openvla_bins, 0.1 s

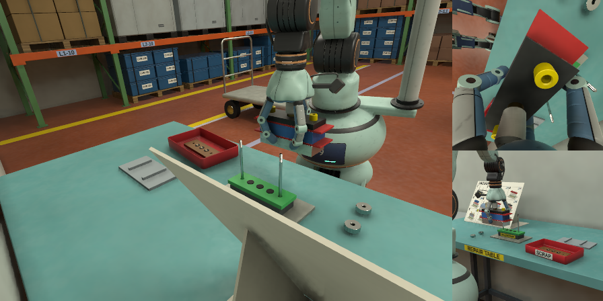R 136 -27 597, 6 91 42, -73 33 -60, 54, tips 0 -44 147, 26 17 145, -25 17 145. Base. Camera 357, -7 -90 -42

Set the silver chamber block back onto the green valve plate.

119 122 117 128 128 128 69 128 128 128 129 128 128 127 128 129 128 128 128
